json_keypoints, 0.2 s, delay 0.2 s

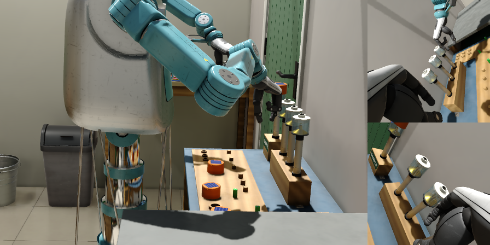R 425 -56 999, 0 0 -100, 88 47 0, 16, tips 15 24 124, 16 67 125, 6 44 73. L 343 293 1063, 17 -20 -97, -60 76 -26, 6, tips 15 -32 124, 16 -62 126, 6 -43 74. Base. Camera 134 -1652 1404, 3 97 -26, 100 -2 3
{"right": {"points": [425.3, -55.9, 1119.2, 408.9, -64.2, 999.2, 441.1, -47.1, 999.2], "thumb": [15.0, 23.9, 124.2], "index": [15.5, 67.2, 125.1], "middle": [5.8, 43.5, 73.4]}, "left": {"points": [323.0, 316.6, 1179.4, 335.2, 302.2, 1060.2, 350.6, 282.9, 1066.8], "thumb": [15.2, -32.0, 124.3], "index": [15.7, -61.8, 125.7], "middle": [5.8, -43.3, 73.9]}, "base": [0.0, 0.0, 0.000]}

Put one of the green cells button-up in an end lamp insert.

{"right": {"points": [400.0, -139.5, 1071.7, 382.8, -145.9, 951.7, 416.9, -132.5, 951.7], "thumb": [14.9, 25.3, 123.5], "index": [14.5, 69.2, 125.1], "middle": [5.8, 44.0, 74.2]}, "left": {"points": [323.0, 316.8, 1179.5, 335.2, 302.6, 1060.3, 350.6, 283.1, 1067.0], "thumb": [15.2, -31.8, 124.4], "index": [15.6, -61.8, 125.7], "middle": [5.7, -43.3, 74.0]}}
